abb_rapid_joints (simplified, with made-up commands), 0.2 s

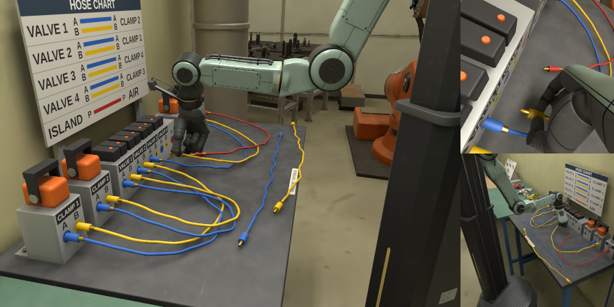R joints -62 16 79 -13 -92 107, 353 458 46, -23 37 -90, 67 -61 -43, 0, tips 22 43 128, 25 69 129, 8 54 75, -13 52 67. Torso joints 830. Base. Camera -587 653 462, 86 -32 -39, -35 -94 0
MoveAbsJ [-62.0,15.8,78.8,-12.9,-91.9,107.1], v10, fine, tool0;
g_MoveTo 0.0;
Set_thumb [22.1,43.0,127.6];
Set_index [24.7,69.3,129.4];
Set_middle [8.4,54.2,75.2];
Set_ring [-13.4,52.1,67.1];
Set_torso [830.1];
Set_base [0.0,0.0,0.0];

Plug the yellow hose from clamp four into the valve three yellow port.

MoveAbsJ [-61.8,18.3,74.3,-13.0,-89.9,107.5], v100, fine, tool0;
Set_thumb [25.5,64.8,115.5];
Set_index [29.0,48.2,116.3];
Set_middle [8.3,54.2,75.1];
Set_ring [-13.4,51.6,67.0];
